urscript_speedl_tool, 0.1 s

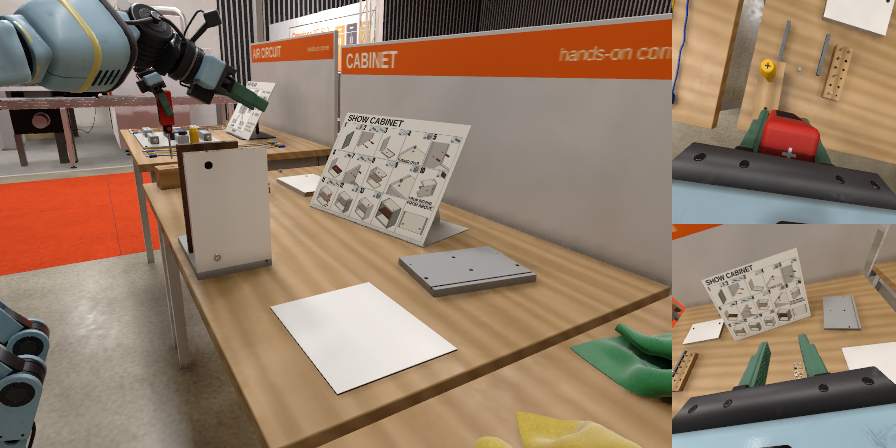R -149 55 826, 72 50 48, 55 0 -84, 40. L -539 123 1429, 30 94 18, 51 0 -86, 42. Base. Camera 1139, 0 33 94, 100 -1 0

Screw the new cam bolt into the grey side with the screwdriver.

speedl(in_tool([0.000, 0.000, 0.000, 0.00, 0.00, 0.00]), a=5) # right
rq_move(162) # right
speedl(in_tool([0.000, 0.000, 0.000, 0.00, 0.00, 0.00]), a=5) # left
rq_move(182) # left
set_base([-0.008, -0.146, 0.01])
